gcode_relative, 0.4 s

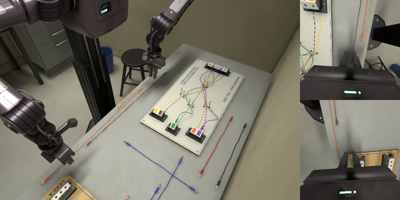R 294 -486 99, 0 9 -100, 100 -1 0, 15. L 286 81 99, 0 -9 -100, -100 1 0, 15. Base. Camera 735 -578 772, -39 55 -74, 82 57 -1

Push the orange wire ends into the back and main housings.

T1 G91 G1 X-46.2 Y-58.8 Z-29.9 A-3.3 B0.5 C0.0 S15.0
T2 G91 G1 X-35.8 Y-43.4 Z-29.1 A3.3 B-0.2 C0.0 S15.0
